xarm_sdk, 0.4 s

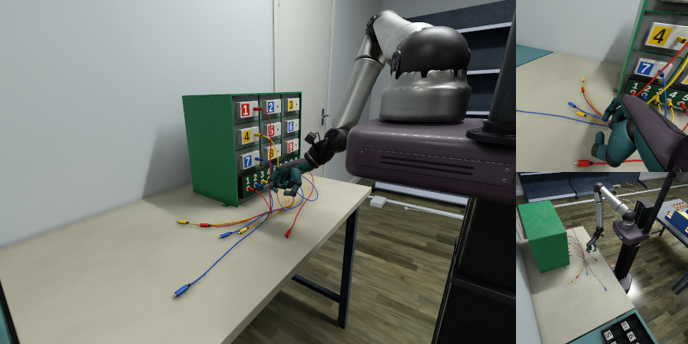R 389 0 116, 5 50 -86, 100 -3 4, 11, tips 18 28 106, 17 66 108, 6 43 74, -10 40 66, -21 39 59. Base. Camera -9 576 418, 61 -73 -31, -77 -63 -3
arm.set_servo_cartesian([389.1, -0.2, 115.6, 177.6, -30.3, 89.2])
arm.set_gripper_position(100)
arm.move_thumb(17.6, 28.3, 106.0)
arm.move_index(17.4, 65.9, 108.0)
arm.move_middle(6.2, 43.3, 73.8)
arm.move_ring(-10.0, 40.0, 65.8)
arm.move_little(-21.4, 38.8, 59.4)
base.move(0.0, 0.0, 0.0)

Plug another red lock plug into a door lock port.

arm.set_servo_cartesian([349.7, -12.9, 67.0, 177.8, -30.9, 105.8])
arm.set_gripper_position(99)
arm.move_thumb(17.6, 28.2, 106.0)
arm.move_index(17.4, 65.7, 107.9)
arm.move_middle(6.2, 43.4, 74.0)
arm.move_ring(-10.0, 40.4, 65.7)
arm.move_little(-20.8, 38.9, 58.6)
base.move(0.2, 0.0, 0.0)
